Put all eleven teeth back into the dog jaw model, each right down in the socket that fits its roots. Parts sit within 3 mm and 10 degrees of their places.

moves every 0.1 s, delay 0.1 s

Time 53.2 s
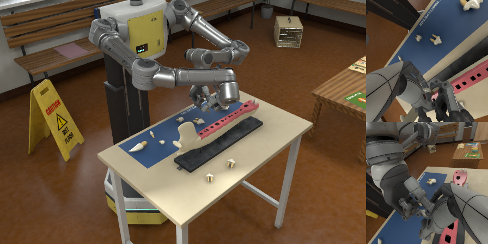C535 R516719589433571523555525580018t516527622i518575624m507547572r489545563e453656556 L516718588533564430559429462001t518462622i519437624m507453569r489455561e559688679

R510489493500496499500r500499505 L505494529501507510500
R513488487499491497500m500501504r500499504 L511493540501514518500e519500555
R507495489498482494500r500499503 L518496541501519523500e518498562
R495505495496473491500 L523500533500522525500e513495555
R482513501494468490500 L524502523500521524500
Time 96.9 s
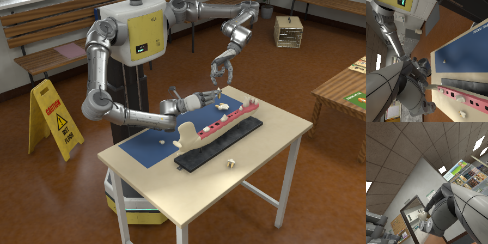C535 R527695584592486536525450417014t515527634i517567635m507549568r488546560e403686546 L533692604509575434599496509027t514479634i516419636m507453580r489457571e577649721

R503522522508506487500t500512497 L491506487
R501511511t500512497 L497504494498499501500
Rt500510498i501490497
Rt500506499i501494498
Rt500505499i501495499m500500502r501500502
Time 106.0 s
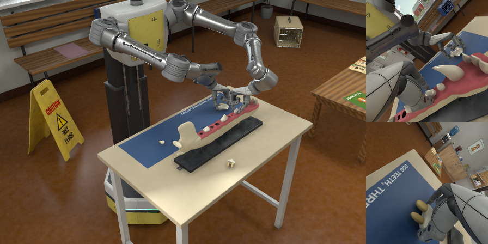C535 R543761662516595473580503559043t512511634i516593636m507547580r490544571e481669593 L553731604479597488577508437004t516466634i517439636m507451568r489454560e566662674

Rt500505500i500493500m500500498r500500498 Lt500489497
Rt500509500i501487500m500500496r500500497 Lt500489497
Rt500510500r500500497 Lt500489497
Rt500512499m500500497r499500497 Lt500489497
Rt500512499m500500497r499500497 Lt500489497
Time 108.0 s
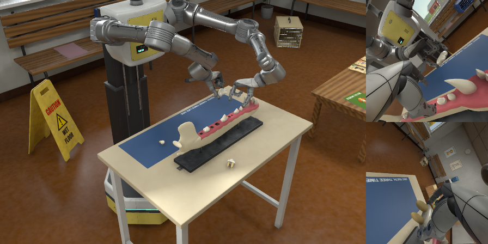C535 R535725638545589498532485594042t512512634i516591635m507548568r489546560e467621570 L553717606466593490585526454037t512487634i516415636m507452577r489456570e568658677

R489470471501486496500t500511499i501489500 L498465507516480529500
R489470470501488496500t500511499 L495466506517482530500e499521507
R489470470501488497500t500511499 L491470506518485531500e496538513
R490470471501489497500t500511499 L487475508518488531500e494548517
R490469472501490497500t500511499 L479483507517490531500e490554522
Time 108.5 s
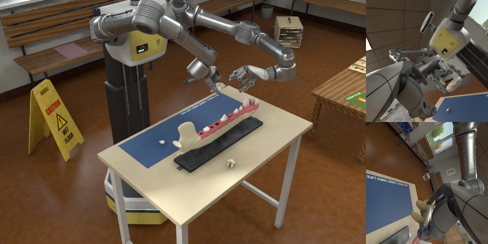C535 R530709623551585513506481598041t512512634i516591636m507548568r489546560e457603568 L551697609425566494567575498036t513486634i516413636m507453580r489456571e569666684

R490470473501492498500t500511499e486482500 L471491505515493528500e485557522
R492475478500495499500t500511499e490484502 L472499503509496518500e484546515
R494482484t500511499e493490501 L478504502e487531506
R496490491t500511499e497496501 L487503500e492516500
Rt500511499e501501500
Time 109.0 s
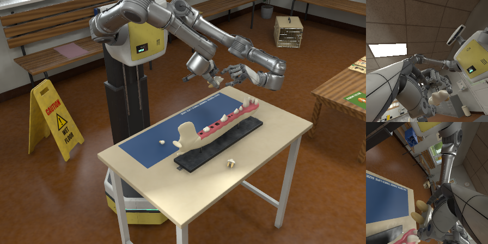C535 R527695611553583520494480598041t512512634i516591636m507548568r489546560e448593567 L538692611407536496534592521036t513486634i516413636m507453580r489456571e564689695

R499499500500500500500t500511499 L498500500
Rt500511499
Rt500511499
Rt500511499
Rt500511499
Rt500511499 L498498500
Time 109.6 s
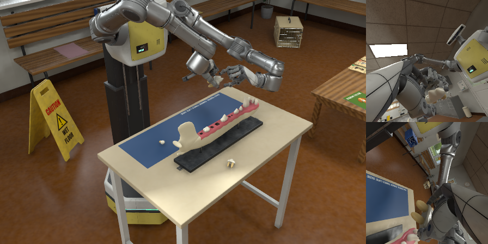C535 R527694611552583520494480598041t512512634i516591636m507548568r489546560e448593567 L537692611406535495533592521036t513486634i516413636m507453580r489456571e563691695

Rt500511499
R499499500t500511499 L498499500
Rt500511499
Rt500511499
R498499500t500511499 L495500501t500498500i500504500
Rt500511499 L489501501499500499500t501496500i500505500e493512498
Rt500511499 L485503501498500499500i500505499e489519498
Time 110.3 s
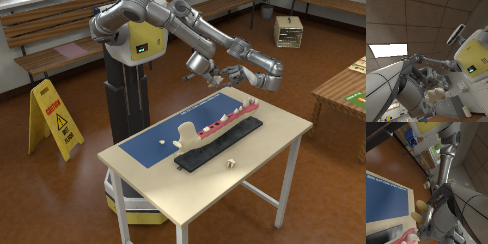C535 R527694611552583520494480598041t512512634i516591636m507548568r489546560e448593567 L536693611407535496534592521034t513485634i516416636m507453580r489456571e563691695

Rt500511499 L484504501t501497500i500506499e487520498
Rt500511499 L486503500t501497500i500505500e488516497
Rt500511499 L489502500i500504500e491512496
Rt500511499 L492502500t501496500i500504500e494507496
Rt500511499 Lt501496500i500505500
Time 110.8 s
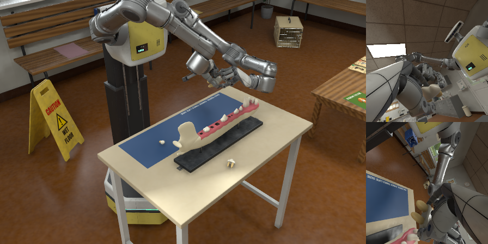C535 R527694611552583520494480598041t512512634i516591636m507548568r489546560e448593567 L530695611407536495534592520025t514480634i517423635m507453580r489456571e557700696

Rt500511499 Lt501496500
Rt500511499 Lt501496500i500504500
Rt500511499 Lt501496500i500505500
Rt500511499 Lt501496500i500505500
Rt500511499 Lt501496500i500502500
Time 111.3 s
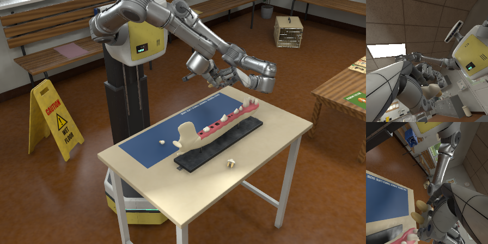C535 R527694611552583520494480598041t512512634i516591636m507548568r489546560e448593567 L530695611407536495534592519016t515473634i517429636m507453580r489456571e557701696

Rt500511499 Lt501496500i500500499
Rt500511499 Lt501496500
Rt500511499 Lt501496500
Rt500511499 Lt500499500i500503500
Rt500511499 Lt500495499i501508499m500500498r500500498
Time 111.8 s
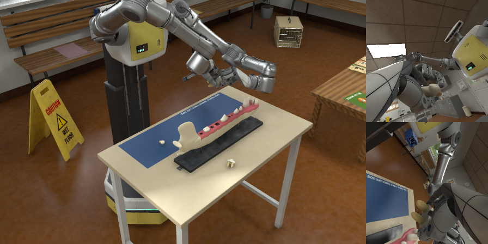C535 R527694611552583520494480598041t512512634i516591636m507548568r489546560e448593567 L530695611407536495534592519012t515469634i517428635m507453580r489456571e557701696

Rt500511499 Lt500491497i501512497m500500496r500500497
Rt500511499 Lt500490497r500500497
Rt500511499 Lt500489497i501512497m500500497r500500497
Rt500511499 Lt501489497m500500497r500500497
Rt500511499 Lt501489497m500500497r500500497
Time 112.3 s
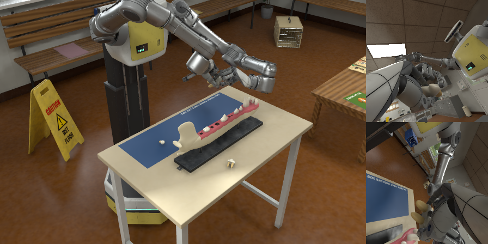C535 R527694611552583520494480598041t512512634i516591636m507548568r489546560e448593567 L529695611407536495534592519010t515468634i516431635m507453575r489456567e557701696

Rt500511499 Lt501489498m500500497r500499497
Rt500511499 Lt500490498m500500497r500499497
Rt500511499 Lt500490498m500500497r500499497
Rt500511499 Lt500489497m500500497r500499497
Rt500511499 Lt500489497m500499497
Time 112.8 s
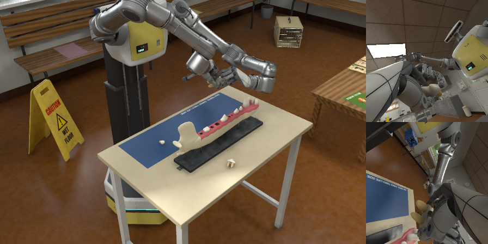C535 R527694611552583520494480598041t512512634i516591636m507548568r489546560e448593567 L530695611407536495534592519010t515469634i516431635m507453570r489455562e557701696

Rt500511499 Lt500489497r500499499
Rt500511499 Lt500489497
Rt500511499 Lt500490497
Rt500511499 Lt500490497
Rt500511499 Lt500490497
Rt500508500i501492500 Lt500490498
Rt500503500i500497500 Lt500490498
R498498500t500499500i500501500 Lt500489498
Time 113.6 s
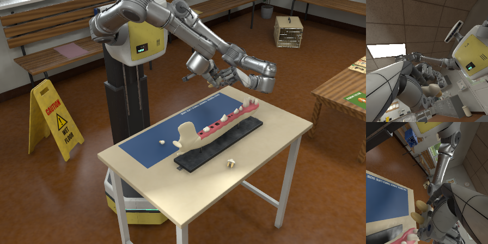C535 R527694611552583520494480598042t512512634i517591636m507548568r489546560e448593567 L530695611407536495534592519011t515469634i516431635m507452568r489454560e557701696

R498497500 L499498500t500489497
Rt500499500i500501500 Lt500489497
R499498501i500501500 L498497501t500489497
R499498501t500497500i500503500 L498497501t499489497
Rt499495500i500505500m500499503r500499503 Lt499489497
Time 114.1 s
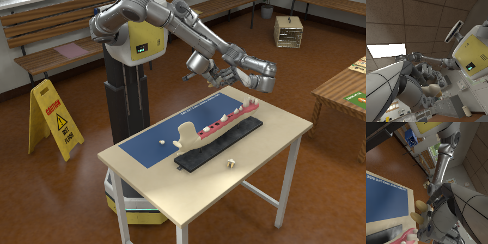C535 R527694611552583520494480598045t512510634i517594636m507548568r489546560e448592567 L529694611407536495534592519011t515469634i516431635m507452568r489454560e557701696

R497497500t499495500m500499507r500499506 L499498499499501499500t499489497
R494491498m500498508r500499506 L498502492498504495500t499489497
R488487496500501500500m500500507r500499506 L496507484496507491500t499489497
R474489492499505502500t500499500m500500505r500499505 L494509478493511486500t499489497
R460495489499510505500r500499504 L493509475491514481500t499489497
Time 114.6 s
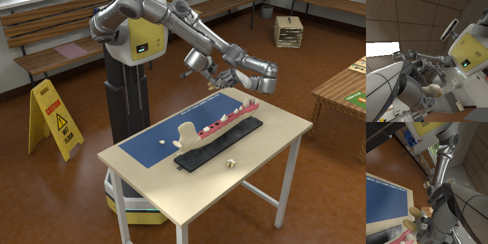C535 R523690609552583519496480598051t511505634i517598636m507547578r489544568e445590567 L530697607410544500543589512011t515469634i516431635m507452568r489454560e557698689

R451511487498513506500e471490491 L492507475490515479500t499488497
R449527487498514506500m500500501e475503485 L492506476490515479500t499488497e492463449
R451536487498514507500r500500501 L493507477490515479500t499488497e495452454
R453540487498513507500e475524473 L494507479490515479500t499489497e496446458
R454543488498512506500e472533469 L495506481490515479500t499489497i502511497e491449462
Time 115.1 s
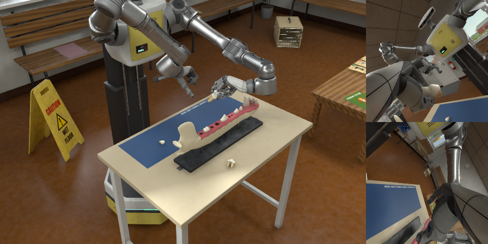C535 R498702601546589503522485596052t511504634i517598636m507547580r489544571e429587560 L527703594434574512572567482011t515469634i516431635m507452568r489454560e554680663

R455543488498512506500 L495506482490515479500t499488497e485459465
R456544488498512506500 L494506483490515479500t499488497e482468470
R458545489498512506500 L494508485490515479500t499489497e482472473
R461547490498512505500 L494510486489515480500t499489497e484472476
R463549489498512505500 L494512486489516480500t499489497e484478481
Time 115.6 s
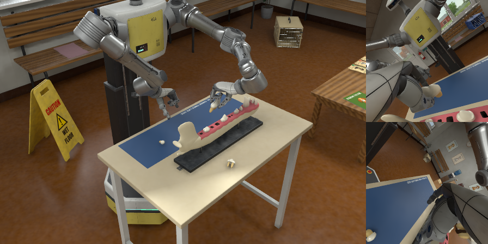C535 R474727593535593491545492589052t511504634i517598636m507547580r489544572e412608544 L526709583470595511581532450011t515469634i517431635m507452568r489454560e548660647

R467552489498512506500 L495517488490515480500t499489497e486489486
R473551489498512506500 L495521491491514481500t499489497
R485539493498507503500 L497520496494509488500t499489497
R497525496 L499516500497503496500t499489497
R502512500 L500509503t499489497
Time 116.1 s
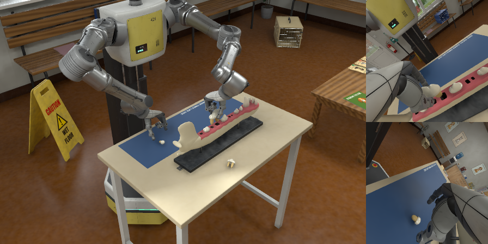C535 R460752586525595483560498580052t511504634i517598636m507547580r489544572e396635537 L525720577500600501572500430011t515469634i517431635m507452568r489454560e543655642

Lt499489497
Lt499489497
L499498501t499489497
Lt499489497
Lt499489497
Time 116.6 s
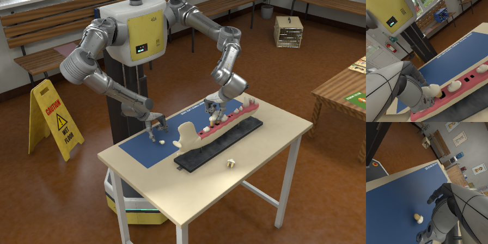C535 R461754586526595482560499580052t511504634i517598636m507547580r489544572e396638537 L525721577500600500572500430011t515469634i517431635m507452568r489454560e543656642

Lt499489497
Lt499489497
R501499502 L500498503t498489497
R502499502 L501498504t498489497
Lt498489497
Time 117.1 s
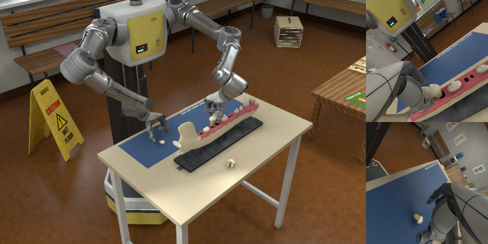C535 R461754586526595482560498580052t511504634i517598636m507547580r489544572e396638537 L526721577500600500572500430011t515469634i517431635m507452568r489454560e543656642

Lt498489497
L500499502t498489497
Lt498489497
R500501501500502500500t500502500i499499500 Lt498489497
R503506500500506500500t501505500i500496500 L499501502t498489497
R504511499500510501500t501505500 L498502502501499499500t498489497
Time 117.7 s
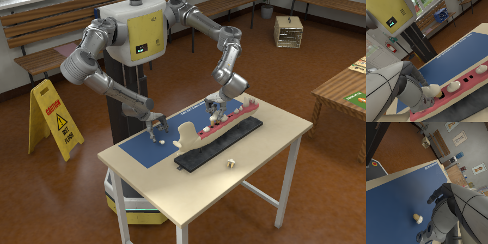C535 R462754586525595482561498579051t511505634i516598636m507547580r489544572e396639537 L526721578500600500572500430011t515469634i517431635m507452568r489454560e543656642

R504514498500509500500t501505500i500497500 L498503502502499499500t498489497
R504514498499506500500t501505500i500496499 L499504502t498489497
R503511499 L500508502t498489497
R502507500t501504500i500496500 L501510502t498489497
R501503501500500499500t501504500i500494500 L500510502t498489497
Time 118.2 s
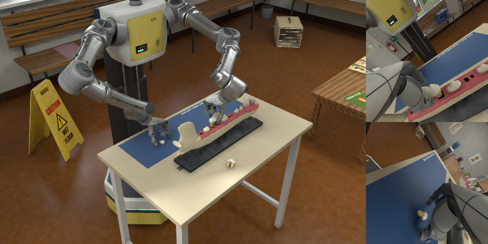C535 R464761585522595479570500571040t512512634i517591635m507547580r489544572e392650537 L525724578500600502572501431011t515469634i517431635m507452568r489454560e542658641

L499510502t498489497
Ri500495500 L499510502t498489497
Ri500495500 L500509502t498489497
R500500501t500501500 L500507502t498489497
Rt500502500i500495500 L500504502t498489497
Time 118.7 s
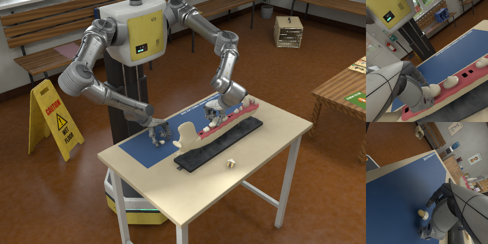C535 R464762584523595479570499571033t513516634i516585635m507547580r489544572e392651537 L526730578500600502573501431011t515469634i517431635m507452568r489454560e540662641

Rt500503500 Lt498489497
Ri500496500 Lt498489497
Rt500503500i500496500 Lt498489497
Rt500504500i500496500 Lt498489497
Ri501495500 Lt498489497
Rt501504500 Lt498489497
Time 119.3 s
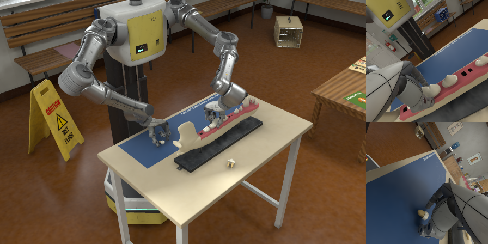C535 R464762584523595479570499571027t513519634i516579635m507547580r489544572e392651537 L526732578500600502573501431011t515469634i517431635m507452568r489454560e539662640

Rt501504500i501495500 Lt498489497
Rt500504500i500495500 Lt498489497
Rt501504500 Lt498489497
Rt501504500i500495500 Lt498489497
Ri500494500 Lt498489497
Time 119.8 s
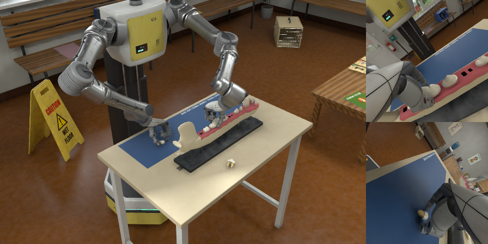C535 R464762584523595479570499571020t514524634i516575635m507547580r489544572e392651537 L526732578500600502573501431011t515469634i517431635m507452568r489454560e539662640

Rt501504500 Lt498489497
Rt501504500i501493499 Lt498489497
Rt501504500i501493499 Lt498489497
Rt501504500i501494500 Lt498489497
Rt501504500i501496500 Lt498489497
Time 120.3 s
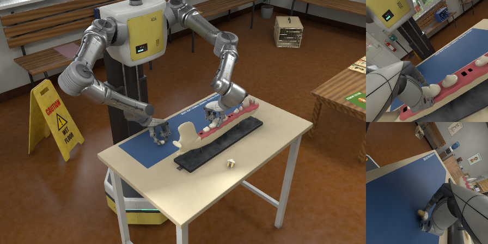C535 R464762584523595479570499571012t515529634i516568635m507547580r489544572e392651537 L526732578500600502573501431011t515469634i517431635m507452568r489454560e539662640

Rt501504500i501495500 Lt498489497
Rt500501500i500498500 Lt498489497
Rt501505498i501494498m500500499r500500499 Lt498489497
Rt501510497i502490496m500500496r500500497 Lt498489497
Rt501511497i502489496 Lt498489497
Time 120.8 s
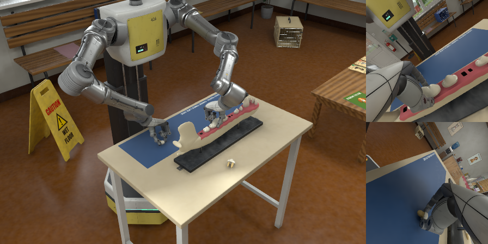C535 R464762585523595479570499571009t515531634i517565636m507547580r489544571e392651537 L526732578500600502573501431011t515469634i517431635m507452568r489454560e539662640

Rt501510498m500500496r500500497 Lt498489497
Rt500510498m500500497r500500497 Lt498489497
Rt501510498m500500497r500500497 Lt498489497
R500500501t501510497m500500497r500500497 Lt498492498i501508498
R500496501t501510497m500500497r500501497 L500499502t499498499i500502499
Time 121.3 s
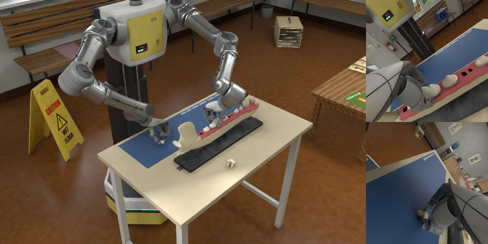C535 R464762584523595479570499571007t516532634i517565635m507547574r489544566e392651537 L526732578500600502573501431011t515469634i517431635m507452568r489454560e539662640

R500489501t501510497m500500497r500501497 Lt500501500i500499500
R501478501501498498500t500508498i501491498m500500497r500501497 L499498502
R503471502502495496500t500505499i500495499m500501498r500501498 L499497503i500499500
R506467502503494495500t500504499r500501500 Lt500501500i500499500
R508466501503494495500t500506499i501494498m500501500 L500498502t499503500i500497500
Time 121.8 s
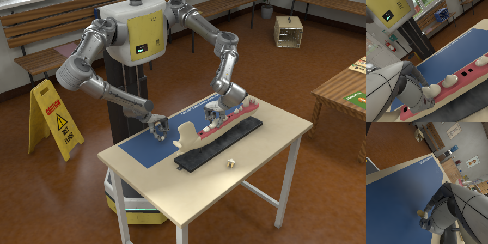C535 R465754584526595481568496573008t516532634i517565636m507547570r489545562e391643537 L525731578500600502572501431014t515471634i517429635m507452568r489454560e540662641

R510465501503494495500t500507499i501493498 L500498502t499507500i500493500m500501504r500501504
R511466501503494494500t500509498i501492497m500500499r500500499 L500495502t499509500i500490500m500501506r500501506
R512467501503493494500t501510497i502491497 L500487502m500500506r500501506e499491497
R512467501503493495500t501511497i502490497r500501498 L498475502500499500500m500500507r500501506e502485497
R513467501503494495500t501511497 L492456503502497503500t500501500m500500506r500502505e504478499
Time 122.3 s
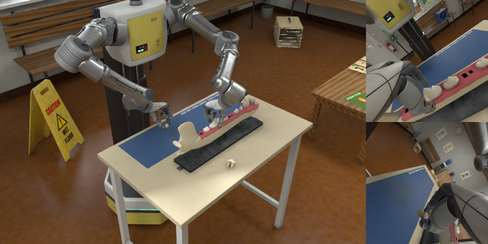C535 R470736585538592490558484580008t516532634i517564635m507548569r489546561e394625538 L525729578500600502572501431027t514480634i517419635m507453574r489455566e540660641

R513467502503494495500t501510498 L485442504505494508500r500501503e502476498
R513467502503494495500t501510497 L482443504511488516500m500500502e493483492
R513468501503495495500 L482453503516483523500
R514468500503495495500 L483463503518481527500
R514467500502495495500 L484470504519480528500r500500501e494509498
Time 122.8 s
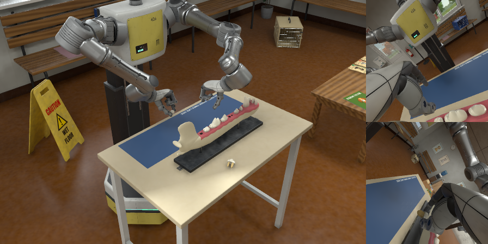C535 R478718585548588500547474585008t516532634i518565635m507548568r489547560e396611542 L517702579478597514580526446029t513481634i517418635m507453580r489457571e541651640

R514467502502495496500t501508498i501491497m500501499 L483475506519479528500e504516505
R513467503502496496500t501509498i501490497 L481479507518479527500e514534518
R513467502502496496500t501508498i501491497 L479486509518480528500e515557528
R512469501501497497500i501493498 L478493510518481527500e511570534
R510474501t501509498i501492497 L480499508513485520500e503560530
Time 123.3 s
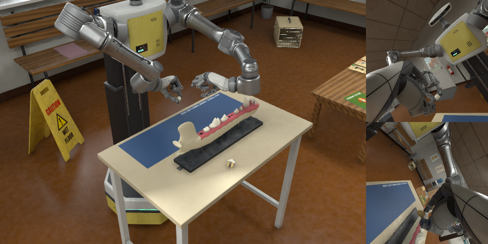C535 R485700585554584509537467587008t516532634i517564635m507549567r489547560e396600547 L505689581429566524566574492029t513481634i517418635m507453580r489457572e547665648

R507482502t501510498i501490497 L483504507508490512500e497544520
R503490502t501506499i501494498 L490503504504495506500
Rt501504499i501496499m499499502r500499502 L496501502501498503500
Rm499499503
Ri500496499m500499503r500499503
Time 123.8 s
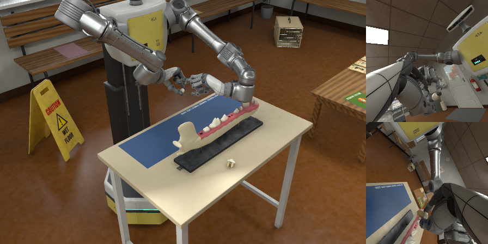C535 R488691586555583509535467587009t515532634i517565635m507549568r489547560e397594550 L498688583414547520550586512029t513481634i517418635m507453580r489457572e548684658

Rm500500502
hold
hold
L499500502
hold
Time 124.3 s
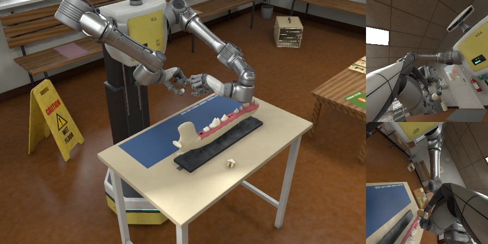C535 R488692586555583509535467587009t515532634i517565635m507548571r489546563e397594549 L498689583414547519549586512029t513481634i517418635m507453580r489457572e547684658

hold
L499499502t500499500
L494502503501500499500t501496500i500504500e495506498
L489504504502500498500t501495500i500505500e493512500
R499499502 L488505505502500498500t501495500i500505500e494511501
L488505505t501496500i500505500
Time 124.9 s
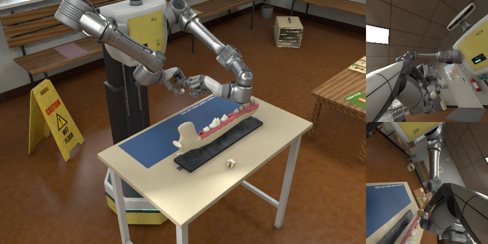C535 R488692586555583509535467587009t515532634i517565635m507548571r489546563e397594549 L495690583414548520551585513024t514477634i517422635m507453580r489457572e546687659

Rm500500501 L490505505t501496500i500504500
L493503504500500500500t501496500i500504500
L496501503t501496500i500504500
Rr500499501 Lt501496500i500504500
Lt501496500i500504500
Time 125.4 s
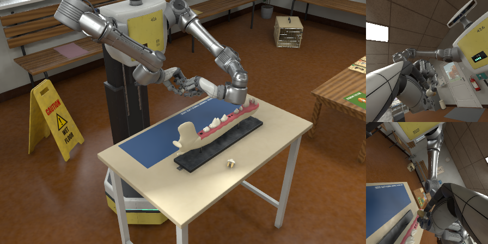C535 R488692586555583509535467587009t515532634i517565635m507548572r489546563e396594549 L491693584415548521551585514014t515471634i517430635m507453580r489457572e545691660

Lt501496500i500504500
Lt501496500i500505500
Lt501496500i500505500
Lt501496500i500499500
Lt500499500i500503499
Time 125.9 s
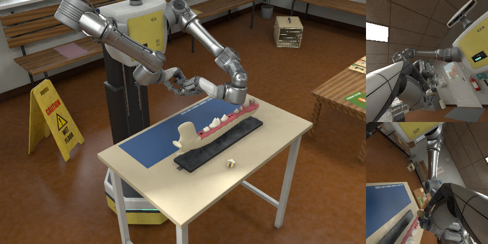C535 R488692585555583509535467587009t515532634i517565635m507548572r489545564e396594549 L491692584415548521551585514005t516465634i517434636m507453580r489457572e545691660

Lt500496499i501507498m500500499r500500499
Lt501492497i502512496m500500496r500500497
Lt501489497i502513496
Lt501490497m500500497r500500497
Rt500503499i500496499 Lt501490497m500500497r500500497
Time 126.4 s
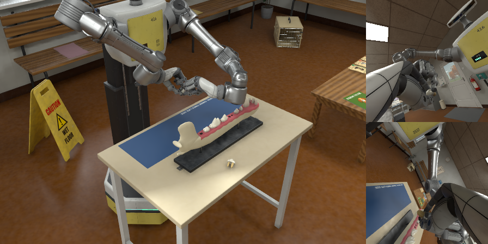C535 R488692586555583509535467587009t515532634i517565635m507548572r489545564e397594549 L491692584415548521551585514003t516464634i517436635m507453577r489456569e545691660

Rt500501500i500499500 Lt501490497m500500497r500500497
R500498502t500499500i500501500 L500498502t501490497m500500497r500500497
Lt501490497m500500497r500499497
R500497501t500499500i500501500 L500497502t501490497m500500497r500499497
Rt500499500i500501500 Lt501490497m500500497r500499497
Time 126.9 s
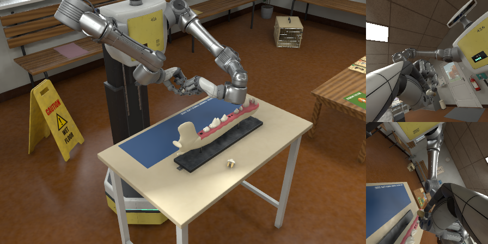C535 R488691586555583509535467587011t515530634i517567636m507548572r489545564e396594550 L491692584415548521551585514003t516464634i517436635m507452572r489456564e545691660

R500498502t500497500i500503500 Lt501489497m500500497
R500498502t499494500i499508500m500500502r500499502 L500498502t501489497m500499497r500499498
R499497502t499494500i499509500m500498504r500499504 L501499500499501499500t501489497e495500495
R496493501t499497500m500498504r500499505 L506506494495504495500t501489497r499498499
R492489500501500500500m500500505r500500504 L510515487489507490500t501489497
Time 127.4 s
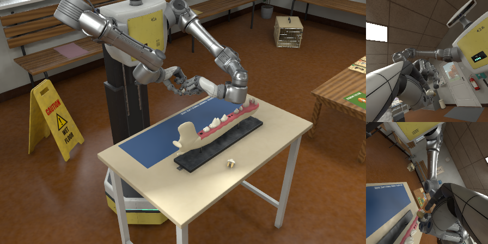C535 R488690586555583509535467587020t514524634i516575636m507547575r489543567e396593550 L492692584416550521553584512004t516464634i517436635m507451568r489454561e545691659

R488484497502505502500t500501500m500500502r500500503 L514520481482511484500t501489497
R486481493503511504500m500500502 L516521478477515479500t501489497
R489487486504518506500m500500502 L515519479475516477500t501489497e473443454
R494496480506523508500 L515518482474516477500t501489497e476445462
R499504475506526510500 L517519484474517476500t501489497e478457473
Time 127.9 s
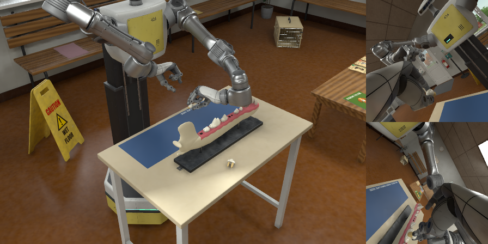C535 R482684580550586504555465576020t514525634i516577636m507546579r489543571e386587554 L500705572441580514574560470004t516464634i517436635m507451568r488453560e535672640

R502509471506526510500 L516521485474517476500t501489497e487475486
R503512467506526509500 L514525487474516476500t501489497e502488498
R503513464506525509500 L511530490476515478500t501489497e511494507
R501511468504519507500 L507529495483510485500t501489497
R500508475502511504500 L503524499492505493500t501489497
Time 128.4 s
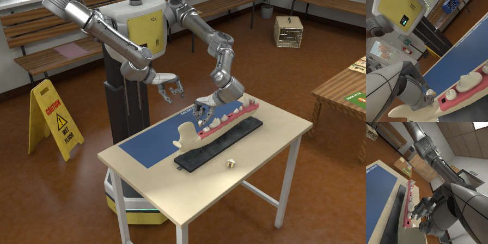C535 R483690561533594495588471538020t514525634i516577636m507546580r489543571e387586555 L509720563478596486574507433004t516464634i517436635m507451568r488453560e533660635

R500504487500505501500 L500513501497502497500t501489497
Lt501489497
R499499501 Lt501489497
L500499503t501489497
Lt501489497
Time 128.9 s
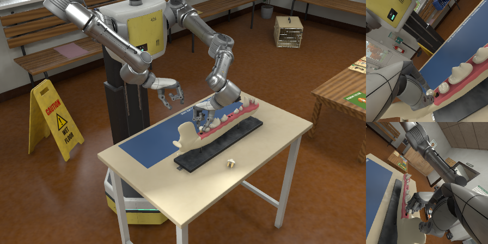C535 R482692556531595494591472531020t514525634i516577636m507546580r489543571e388587555 L510725562482597482572501430004t516464634i517436635m507451568r488453560e533663636

L500501502t501489497
R500499502 L500502502500499501500t501489497
L499503502t501489497
L500504502t501489497
L500507503t501489497
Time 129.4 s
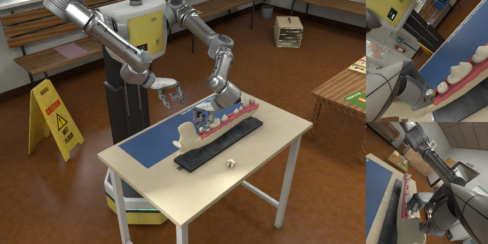C535 R482692556531595493591472531020t514525634i516577636m507546580r489543571e388587555 L510727562481597482572502431004t516464634i517436635m507451568r488453560e533664636

L500510503t501489497
L499508502t501489497
L499504502t501489497
Lt501489497i502510497
Lt501489497
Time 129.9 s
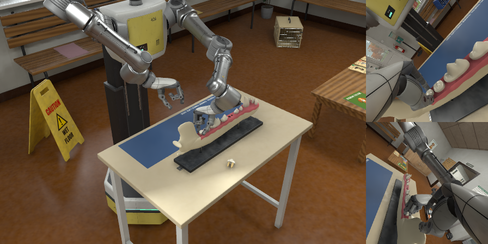C535 R482692556531595493591472531020t514525634i516577636m507546580r489543571e388587555 L510731562481597482572502431004t516464634i517437635m507451568r488453560e532666636

Lt501488497
Lt501488496
Rt500498500i500501500 L500501503500500500500t501491498i501508498
R499499503t499495500i500505500 Lt500497499i500503499
R497499504500500501500t499492500i500508500 L500500502t500501500i500499500
